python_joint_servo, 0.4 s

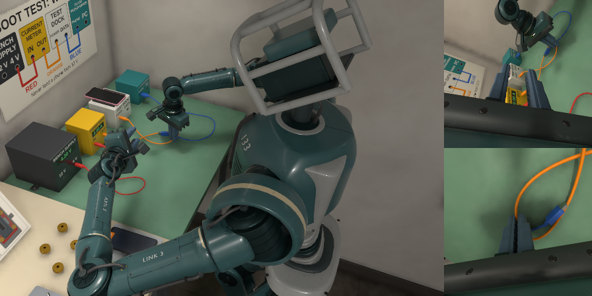R joints 55 56 -69 93 71 -84 -35, 462 -330 27, -2 -2 -100, 93 -36 -1, 2. L joints 63 32 -78 99 -63 20 57, 476 -86 212, 17 -96 -21, -35 14 -93, 26. Torso joints 406. Base. Camera -5 700 970, 20 -73 -65, -94 -33 8
right.servo_j([0.968, 0.984, -1.203, 1.617, 1.236, -1.463, -0.613])
right.gripper.move(0.002)
left.servo_j([1.098, 0.559, -1.358, 1.727, -1.093, 0.356, 0.993])
left.gripper.move(0.026)
torso.move(0.406)
base.move(0.000, 0.000, 0.000)

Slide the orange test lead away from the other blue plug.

right.servo_j([1.046, 0.937, -1.188, 1.692, 1.264, -1.580, -0.323])
right.gripper.move(0.000)
left.servo_j([1.098, 0.559, -1.357, 1.727, -1.092, 0.357, 0.993])
